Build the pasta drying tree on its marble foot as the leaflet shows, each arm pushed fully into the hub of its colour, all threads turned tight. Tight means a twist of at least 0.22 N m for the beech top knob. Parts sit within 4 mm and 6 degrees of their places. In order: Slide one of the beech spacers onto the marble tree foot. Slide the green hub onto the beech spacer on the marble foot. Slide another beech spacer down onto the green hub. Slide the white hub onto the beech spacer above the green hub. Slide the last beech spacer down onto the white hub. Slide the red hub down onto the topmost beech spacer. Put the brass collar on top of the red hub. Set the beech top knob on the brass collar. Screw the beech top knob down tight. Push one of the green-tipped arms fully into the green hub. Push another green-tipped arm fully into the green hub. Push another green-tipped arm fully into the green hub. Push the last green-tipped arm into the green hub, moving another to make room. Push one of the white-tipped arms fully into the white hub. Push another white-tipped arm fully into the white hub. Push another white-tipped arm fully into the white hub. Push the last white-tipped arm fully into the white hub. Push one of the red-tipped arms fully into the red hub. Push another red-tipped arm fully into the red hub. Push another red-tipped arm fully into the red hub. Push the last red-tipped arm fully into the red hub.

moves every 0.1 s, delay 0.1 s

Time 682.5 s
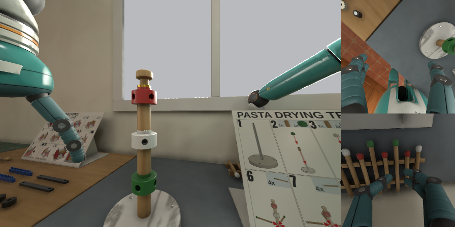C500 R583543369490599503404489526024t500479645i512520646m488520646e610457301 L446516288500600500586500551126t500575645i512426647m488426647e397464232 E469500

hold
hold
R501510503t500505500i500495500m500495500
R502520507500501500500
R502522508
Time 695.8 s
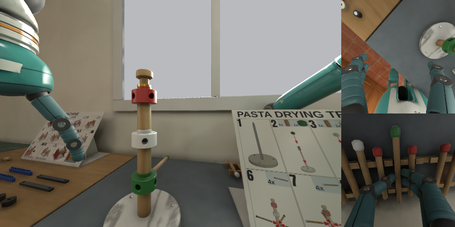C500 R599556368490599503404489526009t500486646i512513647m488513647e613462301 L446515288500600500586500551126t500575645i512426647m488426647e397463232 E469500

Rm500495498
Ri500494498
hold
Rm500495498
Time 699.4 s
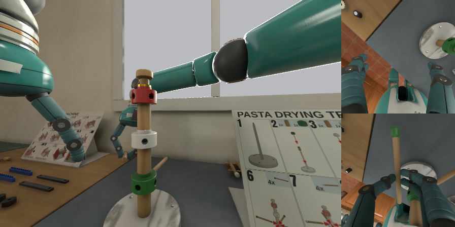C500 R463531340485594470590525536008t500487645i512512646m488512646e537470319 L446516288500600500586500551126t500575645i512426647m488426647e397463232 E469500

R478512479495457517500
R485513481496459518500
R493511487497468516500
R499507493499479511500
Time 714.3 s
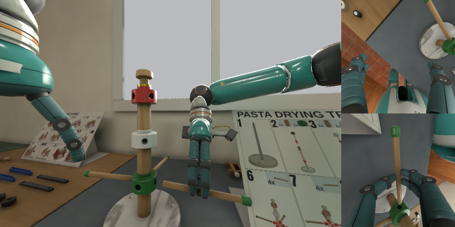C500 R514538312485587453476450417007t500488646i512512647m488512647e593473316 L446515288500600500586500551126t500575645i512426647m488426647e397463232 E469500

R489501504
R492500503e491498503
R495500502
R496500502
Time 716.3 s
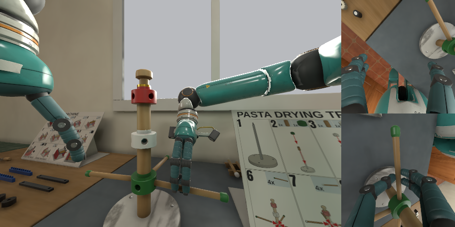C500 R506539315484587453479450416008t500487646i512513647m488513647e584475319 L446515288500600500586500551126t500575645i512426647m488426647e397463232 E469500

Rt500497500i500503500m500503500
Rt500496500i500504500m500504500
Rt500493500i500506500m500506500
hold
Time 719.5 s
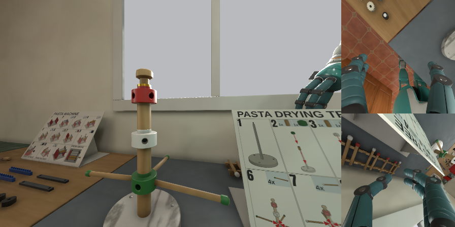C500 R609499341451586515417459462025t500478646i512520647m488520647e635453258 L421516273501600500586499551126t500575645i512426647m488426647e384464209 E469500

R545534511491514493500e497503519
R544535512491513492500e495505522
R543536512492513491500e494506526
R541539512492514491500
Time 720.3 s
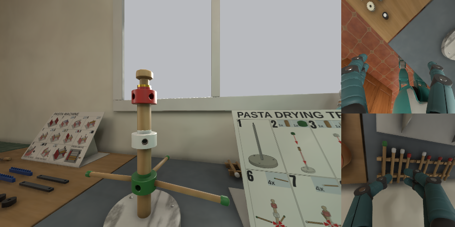C500 R647533351478597505403477512025t500478646i512520647m488520647e628458281 L421516274501600500586499551126t500575645i512426647m488426647e384465209 E469500

R514525505497510495500
R507514502499507497500
R503507501
R501503501500501499500
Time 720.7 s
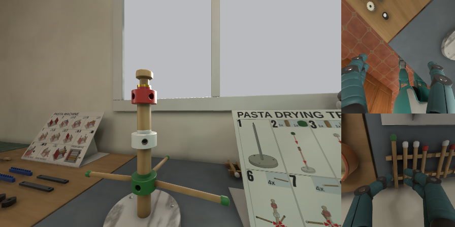C500 R653542353484599504405484525025t500478646i512520647m488520647e624464289 L421516273501600500586499551126t500575645i512426647m488426647e384465209 E469500

hold
hold
hold
hold
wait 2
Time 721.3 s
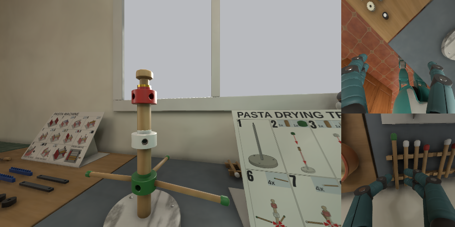C500 R653542353485599504405485526025t500478646i512520647m488520647e624465290 L421516273501600500586499551126t500575645i512426647m488426647e384465209 E469500

R500510499t500503499i500498499m500499499
R501520498t500506498i500495499m500496499
R501523499t500505500i500496500m500496500
R500520500t500504500i500496500m500496500
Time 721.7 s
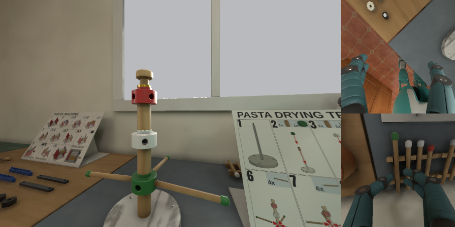C500 R653548353485599504405485526019t500482645i512517646m488518646e624466291 L421516274501600500586499551126t500575645i512426647m488426647e384465209 E469500

R499516500t500501500i500499500m500499500
R499513500t500505498i500496499m500497499
R499510500t500501500i500499500m500499500
R499506500t500504499i500497499m500497499
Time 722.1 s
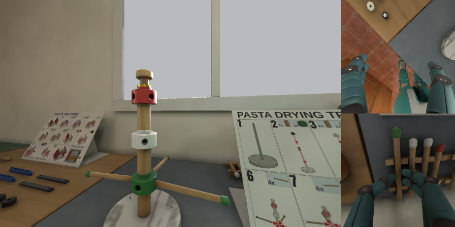C500 R653555353485599504405485526011t500486644i512514646m488515646e623470293 L421516273501600500586499551126t500575645i512426647m488426647e384465209 E469500

R499503500t500506498i500495498m500496499
Rt500498501i500501501m500500501
hold
Rt500496502
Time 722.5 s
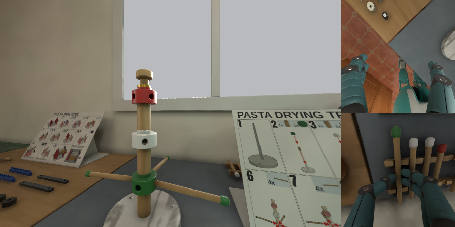C500 R653556353485599504405485526010t500487645i512514646m488514646e623470293 L421516273501600500586499551126t500575645i512426647m488426647e384465209 E469500

Rt500498501
Rt500504500i500495500m500496500
Rt500506500i500494500m500494500
Rt500506500i500494500
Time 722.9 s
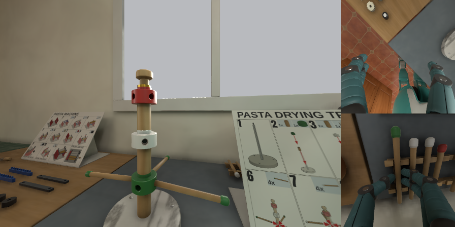C500 R653556353485599504405485526010t500486646i512513647m488513647e623470293 L421516273501600500586499551126t500575645i512426647m488426647e384465209 E469500

Rt500503499i500497499m500498499
Rt500506497i500495497m500496498
Rt500509495i500493496m500494496
Rm500494497
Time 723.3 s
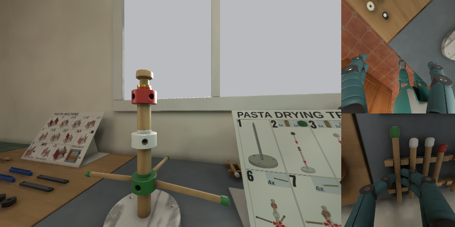C500 R653556353485599504405485526008t500487646i512512647m488512647e623470293 L421516273501600500586499551126t500575645i512426647m488426647e384465209 E469500

hold
Rt500508497
hold
hold
R501495500
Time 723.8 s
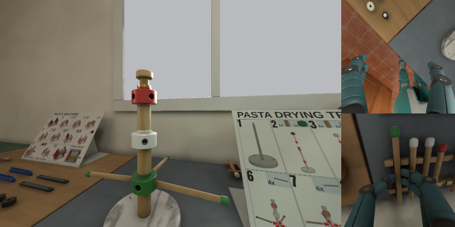C500 R653556353485599504405485526007t500487646i512512647m488512646e623470293 L421516273501600500586499551126t500575645i512426647m488426647e384465209 E469500

R501489499500499501500
R501479496501492501500
R500470492503482500500
R494460490505469501500
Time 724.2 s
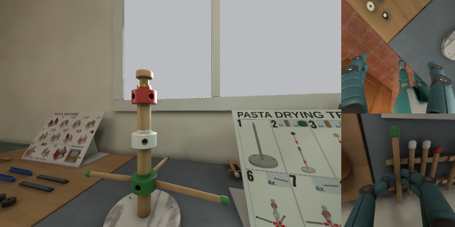C500 R653551352484599504404484521007t500487646i512512647m488512646e624468291 L421516273501600500586500551126t500575645i512426647m488426647e384465209 E469500

R486454490507458502500
R480451492507454503500
R475451495507453503500
R471453498508453504500
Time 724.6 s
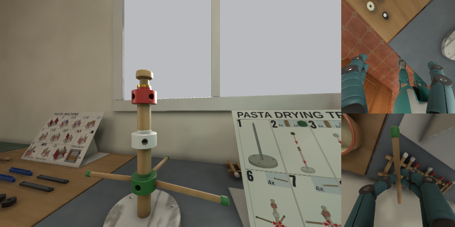C500 R648531348481598503409483463007t500487646i512512647m488512646e628458280 L421516274501600500586500551126t500575645i512426647m488426647e384465209 E469500

R467455499509453505500e504496488
R464458499510454505500e504499491
R461460499511454505500
R458463498511454505500
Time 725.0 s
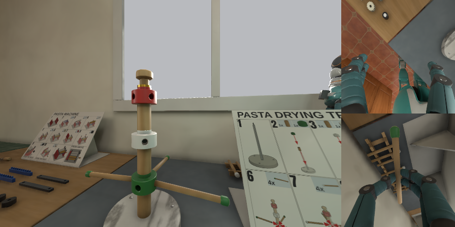C500 R633512347474597501457489410007t500487646i512512647m488512646e631455274 L421516273501600500586500551126t500575645i512426647m488426647e384465209 E469500

R455466497512454505500
R453470496513454506500
R452473494514454506500
R450477493515456505500
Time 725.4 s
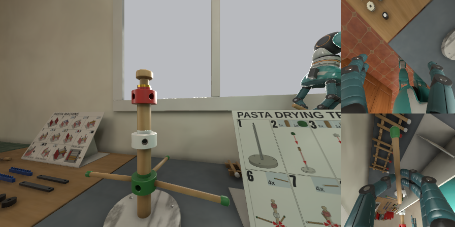C500 R614496345468595498527507404007t500487646i512512647m488512646e631454273 L421517273501600500586500551126t500575645i512426647m488426647e384465209 E469500

R448480491515456505500
R446483489516455505500
R445487487517456505500e498503506
R444492485517457504500
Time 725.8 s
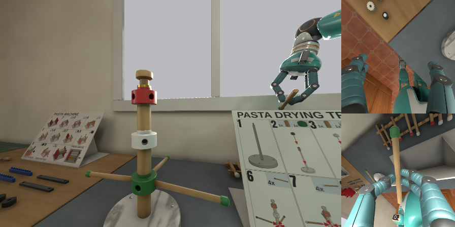C500 R591487342464593497579529447007t500487646i512512647m488512646e630454275 L421516273501600500586500551126t500575645i512426647m488426647e384465209 E469500

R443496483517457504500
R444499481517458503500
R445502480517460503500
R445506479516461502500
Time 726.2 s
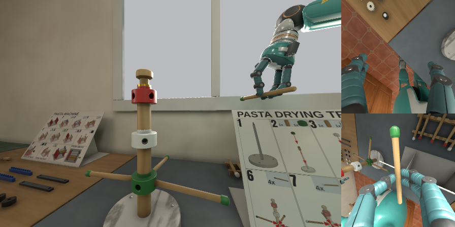C500 R566484334462592497591538515007t500487646i512512647m488512646e628454278 L421516273501600500586500551126t500575645i512426647m488426647e384464209 E469500

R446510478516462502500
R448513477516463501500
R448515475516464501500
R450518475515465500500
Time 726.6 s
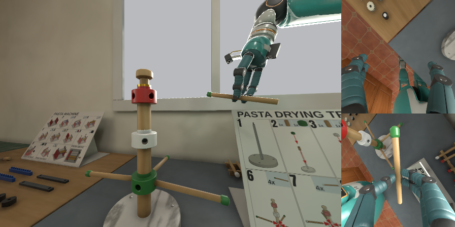C500 R541489325463593498564527571007t500487646i512512647m488512646e623453286 L421516273501600500586500551126t500575645i512426647m488426647e384465209 E469500

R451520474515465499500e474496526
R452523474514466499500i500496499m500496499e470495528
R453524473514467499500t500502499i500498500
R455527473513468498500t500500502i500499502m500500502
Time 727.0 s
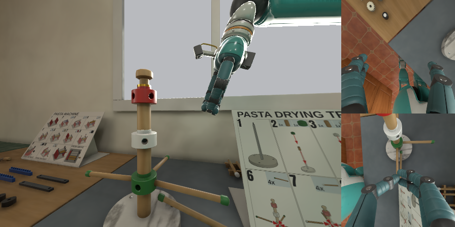C500 R519497314465594500518506598000t500495643i512506644m488507644e612451298 L421516273501600500586500551126t500575645i512426647m488426647e384465209 E469500

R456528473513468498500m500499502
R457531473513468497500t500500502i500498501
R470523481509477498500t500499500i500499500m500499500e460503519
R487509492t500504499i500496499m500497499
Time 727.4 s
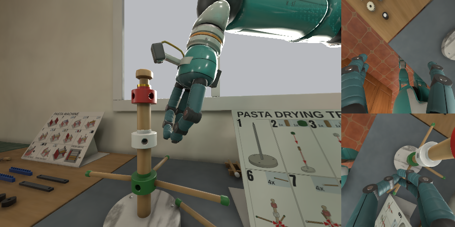C500 R499510302469595503468487594000t500494645i512506647m488506647e591453312 L421516273501600500586500551126t500575645i512426647m488426647e384465209 E469500

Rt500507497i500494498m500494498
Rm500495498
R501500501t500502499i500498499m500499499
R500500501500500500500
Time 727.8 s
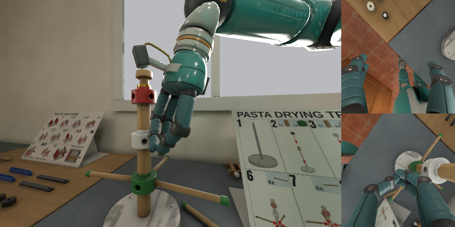C500 R496513300469595503461484591000t500496645i512504646m488504646e587453314 L421516273501600500586500551126t500575645i512426647m488426647e384465209 E469500

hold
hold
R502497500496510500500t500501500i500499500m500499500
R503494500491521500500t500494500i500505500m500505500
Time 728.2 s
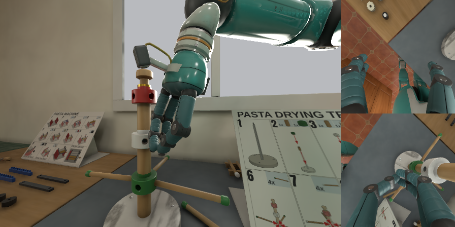C500 R496513300469595503461484591000t500495645i512504646m488505646e587453314 L421516273501600500586499551126t500575645i512426647m488426647e384465209 E469500

R507493500487531500500t500487501i500513500m500512501
R510494500484540499500t500485501i500515500m500514501
R512496501482543499500e513495492
R513499503482543498500t500494500
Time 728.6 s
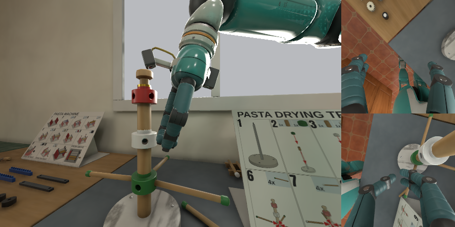C500 R499510300469595499505502600012t500485646i512514646m488514647e590452312 L421516273501600500586499551126t500575645i512426647m488426647e384465209 E469500

R513501504482543497500
R512502505482542496500
R511504506482542495500
R509505507482543494500
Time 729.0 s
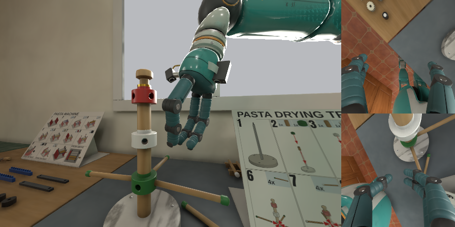C500 R505510301470595492564526572024t500479646i512520647m488520647e596452309 L421516273501600500586499551126t500575645i512426647m488426647e384465209 E469500

R508506509482543493500e505499497
R508508510482542492500e503500498
R506509511482541491500e500501500
R505509512482541490500
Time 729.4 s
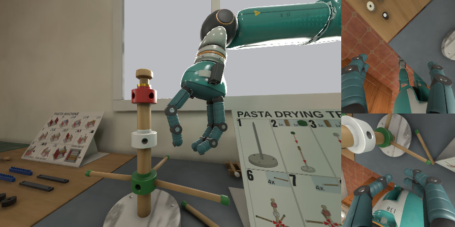C500 R508513305472595484595530510024t500479646i512520647m488520647e599452308 L421516273501600500586499551126t500575645i512426647m488426647e384465209 E469500

R503510513482541488500
R502512514481541487500
R501513516482540486500
R500513516483539485500e487501507
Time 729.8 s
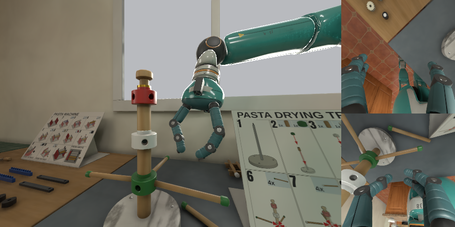C500 R510518310475593474584507446024t500479646i512520647m488520647e597454309 L421517274501600500586499551126t500575645i512426647m488426647e384465209 E469500

R499514516483539483500
R497515515483539482500
R496516515483539480500
R495515513484536480500
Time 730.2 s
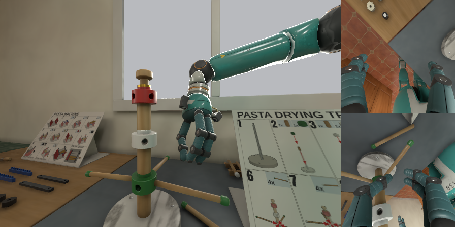C500 R510524317479590462535471411024t500479646i512520647m488520647e590455313 L421516273501600500586500551126t500575645i512426647m488426647e384465209 E469500

R496512508488528484500
R498509503492519489500
R499505501496511493500
R499502500498505497500
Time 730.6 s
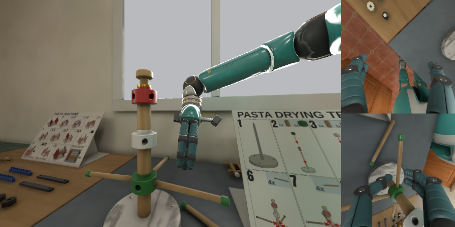C500 R508529320482587454487451414024t500479646i512520647m488520647e583458316 L421516273501600500586500551126t500575645i512426647m488426647e384465209 E469500

hold
R500500500
hold
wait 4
R498510493500502500500t500505500i500495500m500495500e499499500
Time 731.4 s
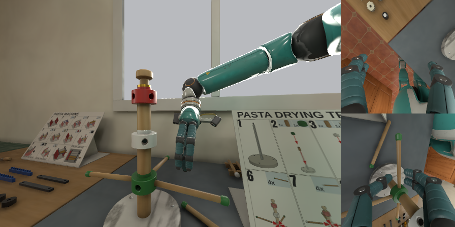C500 R508529320482586453482450415024t500479646i512520647m488520647e583458317 L421516273501600500586499551126t500575645i512426647m488426647e384465209 E469500

R496520486500504500500
R496519487t500503500i500498500m500498500
R498514492t500504499i500497499m500496499
R498510494t500501500i500499500m500499500
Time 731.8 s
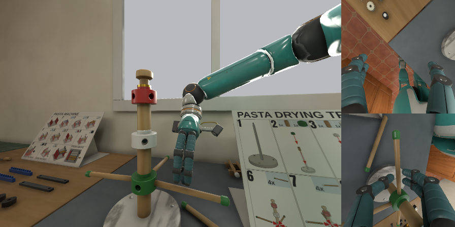C500 R507536316480586453479450416016t500483646i512516647m488516647e582459317 L421516274501600500586499551126t500575645i512426647m488426647e384465209 E469500

R498507496t500503499i500497499m500496499
R499504498t500500501i500499500m500499500
Rm500501500
Rt500499500m500501500
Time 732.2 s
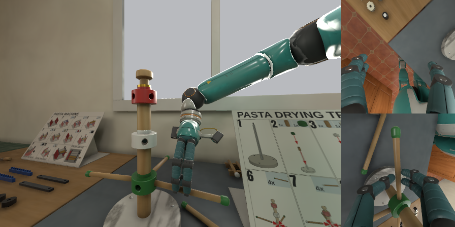C500 R506539314480586453479450416012t500485645i512514646m488514646e582460317 L421516273501600500586499551126t500575645i512426647m488426647e384465209 E469500

hold
Rt500505500i500497501m500496500
Rt500505500i500496500m500495500
Rt500505500i500495500m500495500
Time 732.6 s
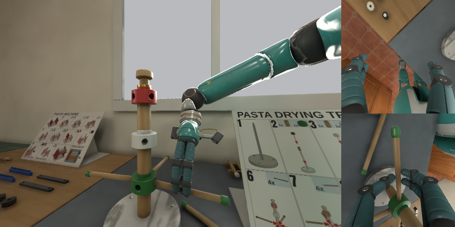C500 R506539314480586453479450416010t500486646i512514647m488513647e582460317 L421516273501600500586499551126t500575645i512426647m488426647e384465209 E469500

Rt500502499i500498499m500498499
Rt500505497i500496498m500496498
Rt500509496i500494497m500494497
hold
Rt500508497
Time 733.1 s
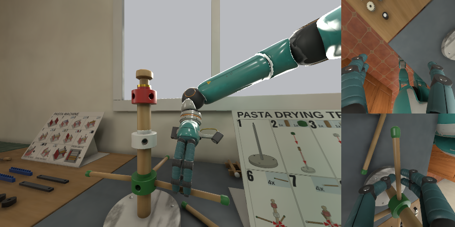C500 R506539314480586453479450416008t500487645i512512646m488512647e582460317 L421516273501600500586499551126t500575645i512426647m488426647e384465209 E469500

hold
hold
R503500499
R506500498
R510500497
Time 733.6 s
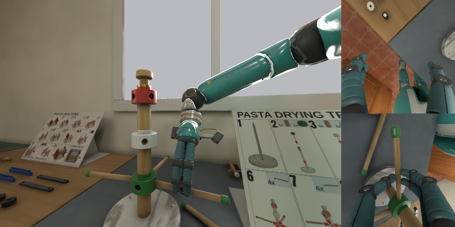C500 R506539314480586453479450416007t500487645i512512646m488512647e582460317 L421516273501600500586499551126t500575645i512426647m488426647e384465209 E469500

R512500497
R512500497
R511501494501498500500
R507501483508485503500
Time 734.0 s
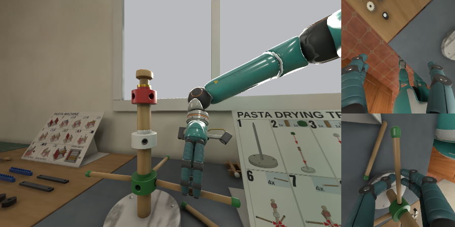C500 R511539313480586454479450416007t500487645i512512646m488512646e587459316 L421516273501600500586499551126t500575645i512426647m488426647e384465209 E469500

R502500471516470507500
R493498466517462509500
R486498467515458508500e478491505
R482499470513456508500e471492507
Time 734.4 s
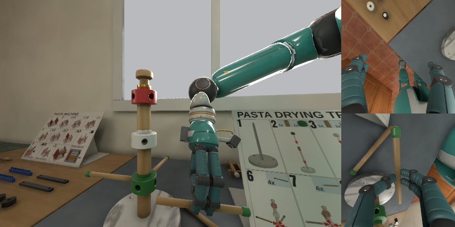C500 R512539302488593465517467407007t500487645i512512646m488512646e587457315 L421516273501600500586499551126t500575645i512426647m488426647e384465209 E469500

R481499474511456508500e469496507
R481499478509456508500e471497506
R482499480508456508500e470498504
R483498484507456508500e473498503
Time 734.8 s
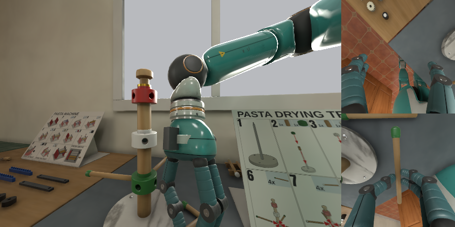C500 R504539291497597478576488436007t500487645i512512646m488512646e573454318 L421516273501600500586500551126t500575645i512426647m488426647e384465209 E469500

R483498486507455508500e474500502
R483499488506455507500e476502502
R483498491506455507500e479501500
R484499493505455507500e482502500
